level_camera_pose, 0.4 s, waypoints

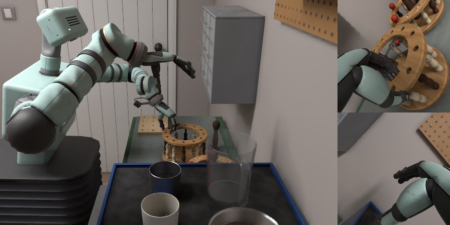R 16 266 835, 43 90 8, 89 -43 17, 81, tips 13 -10 103, 18 89 104, 3 90 105. L -3 581 1194, 5 100 1, -90 4 44, 25, tips 12 -20 104, 20 -57 105, 6 -59 105. Base. Camera 710, 0 39 92, 100 0 0
R504566459543590508589457517081t500500500i500500500m500500500 L499645548505600501410504544025t500500500i500500500m500500500 B500500500

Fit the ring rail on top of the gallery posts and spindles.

L499646548506600502410504544010t502479494i499511497m499512495
